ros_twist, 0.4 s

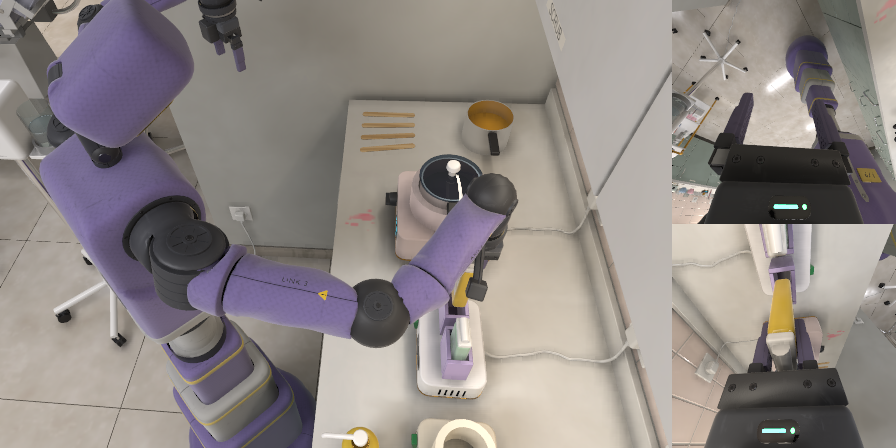R 390 -346 256, 0 1 -100, -71 70 1, 24. L 358 279 355, 0 0 -100, 0 -100 0, 68. Camera -29 -554 946, 37 48 -80, 76 -64 -4

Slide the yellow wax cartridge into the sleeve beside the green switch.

right_twist: {linear: {x: -0.001, y: -0.006, z: -0.018}, angular: {x: 0.00, y: 0.00, z: 0.00}}
right_gripper: {position: 0.000}
left_twist: {linear: {x: 0.000, y: 0.000, z: 0.000}, angular: {x: 0.00, y: 0.00, z: 0.00}}
left_gripper: {position: 0.068}
